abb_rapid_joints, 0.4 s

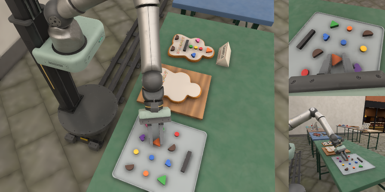R joints -13 55 -46 107 -118 1 -5, 568 -335 26, 29 -66 -69, -91 -40 0, 26. Torso joints 446. Camera 624 -662 783, -17 55 -82, 95 31 1
MoveAbsJ [-12.8,55.5,-46.4,106.8,-117.9,1.5,-4.6], vmax, fine, tool0;
g_MoveTo 26.2;
Set_torso [446.3];

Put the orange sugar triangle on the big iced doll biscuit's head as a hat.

MoveAbsJ [-16.8,55.8,-52.2,107.1,-116.9,-3.1,-4.3], vmax, fine, tool0;
g_MoveTo 22.4;
